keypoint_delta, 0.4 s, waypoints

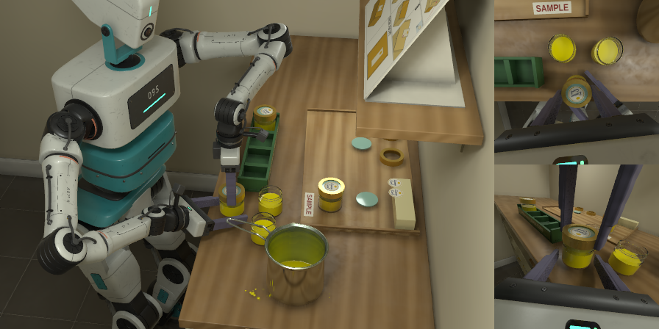R -54 1268 1426, 76 34 55, 58 0 -81, 88. L -55 1201 1426, 0 100 0, 1 0 -100, 70. Base. Camera 1290, -1 61 79, 100 1 0

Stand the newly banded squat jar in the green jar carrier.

R497499498 L512460552513499511489499489 B500500500
